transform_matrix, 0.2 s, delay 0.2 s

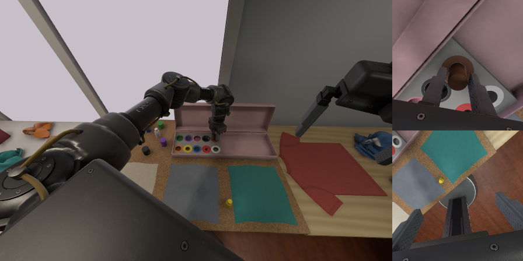R 371 -109 1279, 0 0 -100, 0 -100 0, 110. L 631 200 855, 0 0 -100, -52 -86 0, 34. Base. Head 30 47. Camera 120 40 1463, 59 34 -73, 50 -87 0
right matrix: 1.000 0.000 0.000 0.371 0.000 -1.000 0.002 -0.109 0.000 -0.002 -1.000 1.279; gripper: 0.110
left matrix: 0.855 -0.518 -0.002 0.631 -0.518 -0.855 0.003 0.200 -0.003 -0.002 -1.000 0.855; gripper: 0.034
base: 0.000 0.000 0.000
head: 0.525 0.819

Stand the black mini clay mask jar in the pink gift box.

right matrix: 1.000 0.000 0.001 0.371 0.000 -1.000 0.002 -0.109 0.001 -0.002 -1.000 1.280
left matrix: 0.855 -0.518 -0.001 0.612 -0.518 -0.855 0.002 0.221 -0.002 -0.001 -1.000 0.900; gripper: 0.037
head: 0.524 0.821
